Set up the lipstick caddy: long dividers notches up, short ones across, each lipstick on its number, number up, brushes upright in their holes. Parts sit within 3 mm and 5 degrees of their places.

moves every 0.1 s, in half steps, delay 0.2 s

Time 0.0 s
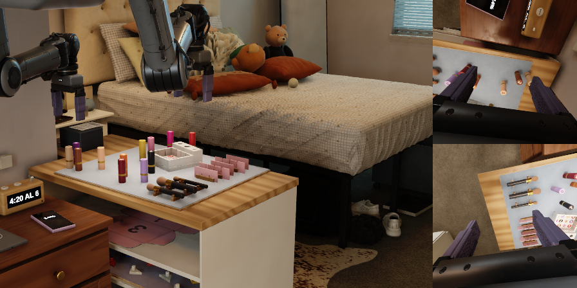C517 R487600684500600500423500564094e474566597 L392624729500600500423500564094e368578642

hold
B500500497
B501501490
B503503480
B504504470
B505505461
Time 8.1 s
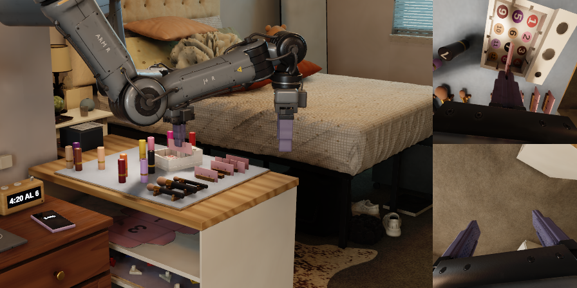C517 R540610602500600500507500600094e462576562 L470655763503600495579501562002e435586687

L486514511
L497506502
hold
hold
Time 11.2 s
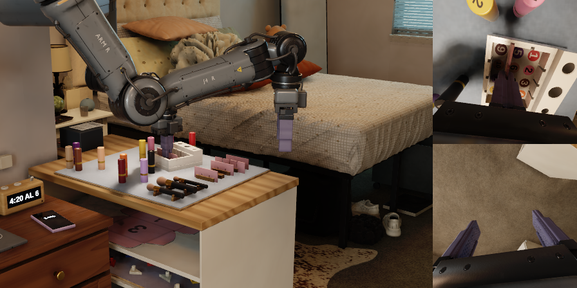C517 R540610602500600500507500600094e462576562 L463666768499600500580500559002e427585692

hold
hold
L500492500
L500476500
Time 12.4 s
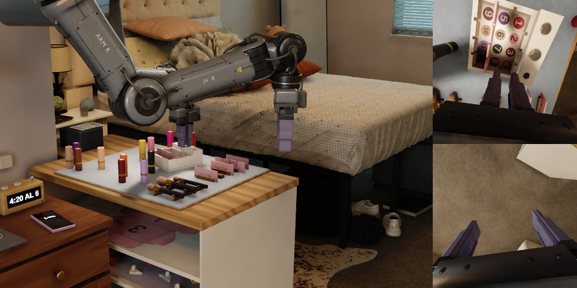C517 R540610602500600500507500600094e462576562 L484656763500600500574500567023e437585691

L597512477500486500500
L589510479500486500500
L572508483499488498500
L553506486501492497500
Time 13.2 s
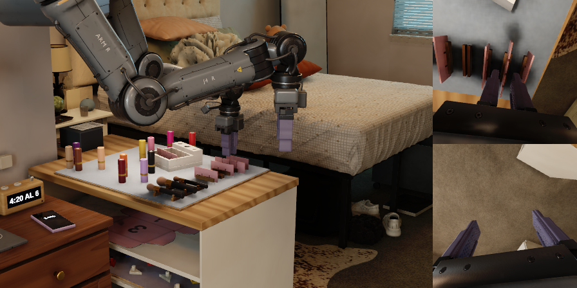C517 R540610602500600500507500600094e462576562 L516661756500600500562500579023e452580697

hold
hold
L500518500
L500538500
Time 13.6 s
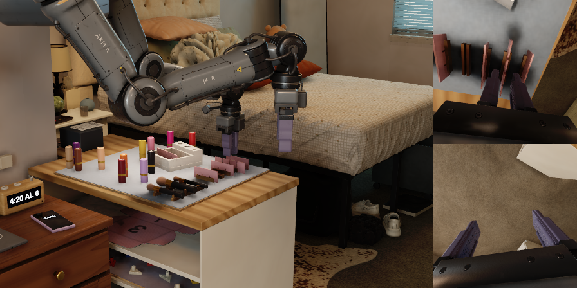C517 R540610602500600500507500600094e462576562 L516661756500600500562500579023e452580697

L500542500
L499534503
L500518500
hold
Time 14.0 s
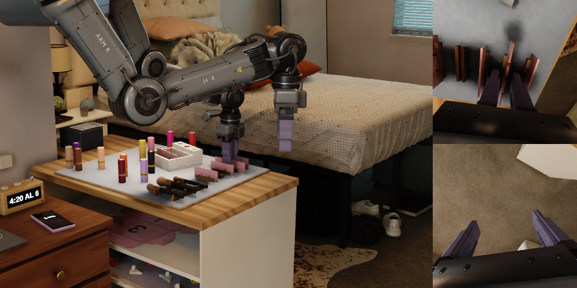C517 R540610602500600500507500600094e462576562 L515669756500600500562500579023e454578700

L500500500
L498500501498500501477
hold
hold
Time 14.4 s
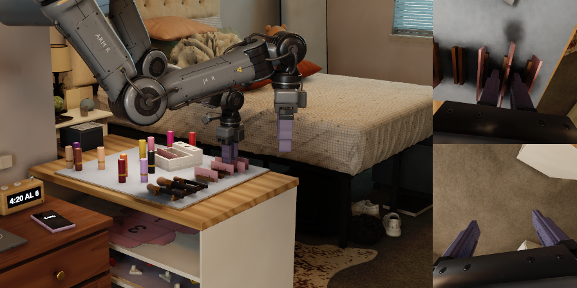C517 R540610602500600500507500600094e462576562 L515669756500600500562500579023e454578700

L500500500
hold
hold
L500498500
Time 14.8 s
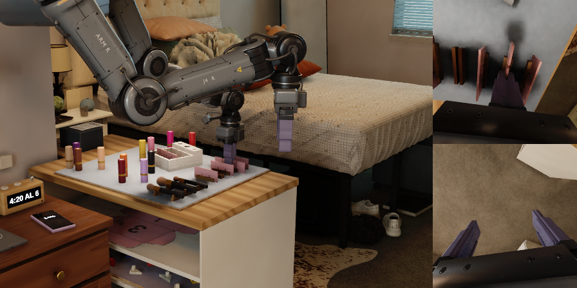C517 R540610602500600500507500600094e462576562 L515669756500600499562501579002e455578700

L500484500
L498466501
L484446505
L465434512500502500500
L437444523499510498500
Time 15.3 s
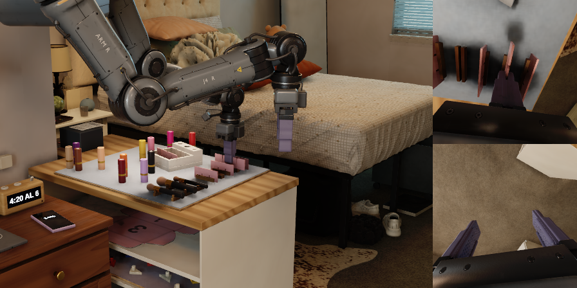C517 R540610602500600500507500600094e462576562 L515664756500600500562500579002e451580698

L415460530496516498500
L403476533495518496500
L401484534496518498500
L401490534496518498500
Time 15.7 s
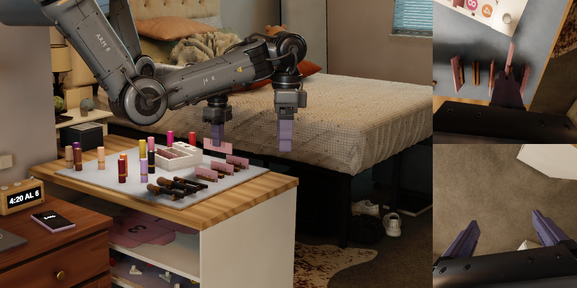C517 R540610602500600500507500600094e462576562 L500653761502600498568500573002e444583693

L402494536496518498500e483504496
L412504532496516498500
L426518525497512499500
L452528518500508500500
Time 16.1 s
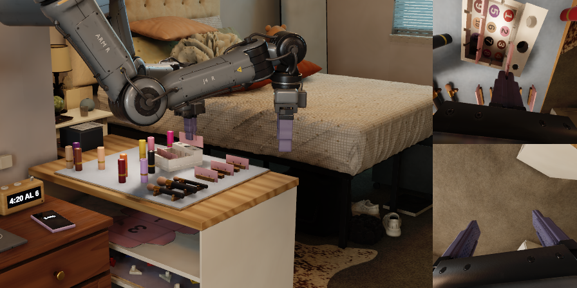C517 R540610602500600500507500600094e462576562 L478651769504600495578500563002e440584693

L478530509
L492520503
hold
hold
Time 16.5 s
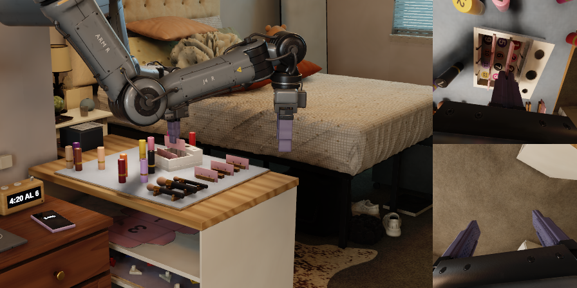C517 R540610602500600500507500600094e462576562 L469657772504600494581500559002e436584695

hold
hold
L502504499
L502508499
L500510500500498500500
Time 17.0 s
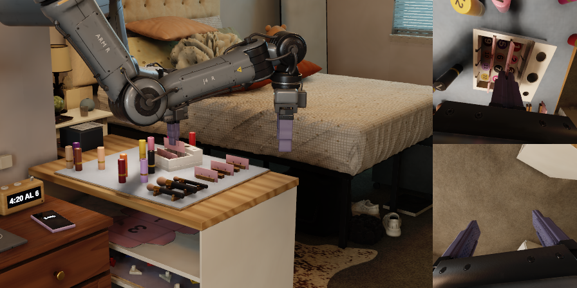C517 R540610602500600500507500600094e462576562 L469657772504600494581500559002e436584695

L501510502
L499508503
L498508504
L498508504
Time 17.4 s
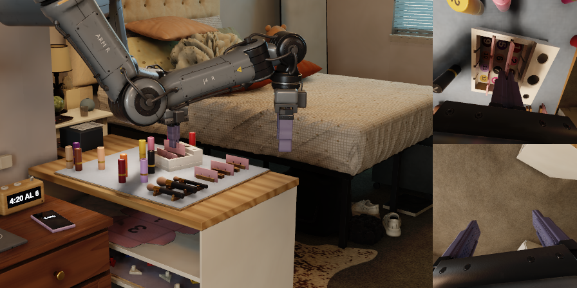C517 R540610602500600500507500600094e462576562 L469659772504600494580500560002e435583696

L500506500
L502506499503500501500
L501508497505500504500
L502508499508500505500
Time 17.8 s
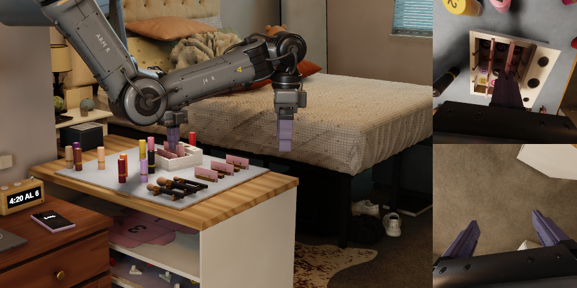C517 R540610602500600500507500600094e462576562 L469661773504600495580500560002e434583697

L502508499508500505500
L502508499
L502510499501500502500
L500510500
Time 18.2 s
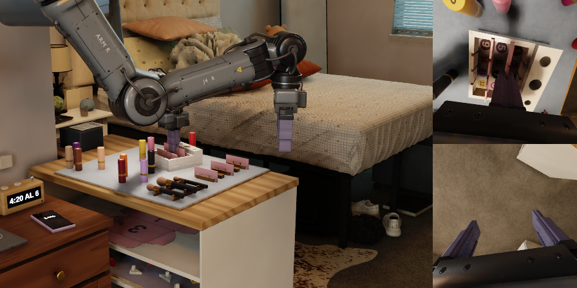C517 R540610602500600500507500600094e462576562 L469663773500600500580500560002e432584696

L500510500
L500510500
L502510499
hold
